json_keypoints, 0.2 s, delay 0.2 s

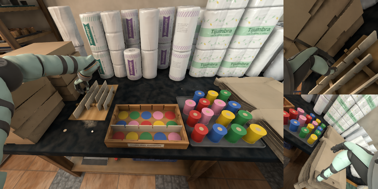R 350 -438 208, -1 0 -100, 100 0 -1, 81, tips 13 -10 103, 18 89 104, 3 90 105. L 587 485 67, 0 0 -100, 19 -98 0, 12, tips 12 -28 104, 18 -52 105, 4 -52 106. Base. Head 14 29. Camera 194 22 450, 73 21 -65, 24 -97 -5
{"right": {"points": [350.6, -437.9, 327.7, 299.5, -437.5, 208.0, 400.1, -437.5, 207.4], "thumb": [12.6, -10.3, 103.3], "index": [17.8, 89.0, 104.3], "middle": [3.4, 89.6, 105.3]}, "left": {"points": [586.6, 485.4, 187.0, 589.5, 469.7, 67.0, 583.5, 500.9, 67.0], "thumb": [12.2, -27.6, 104.1], "index": [17.9, -52.0, 104.8], "middle": [3.9, -51.9, 105.6]}, "base": [0.0, 0.0, 0.000], "head": [0.246, 0.502]}

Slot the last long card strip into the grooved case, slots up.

{"right": {"points": [351.0, -438.1, 327.4, 299.8, -437.6, 207.8, 400.4, -437.7, 207.1]}, "left": {"points": [587.5, 483.4, 187.3, 590.4, 467.9, 67.3, 584.6, 498.8, 67.3], "thumb": [12.3, -27.5, 104.2], "index": [17.4, -51.6, 104.7]}, "base": [0.0, -0.1, 0.000]}
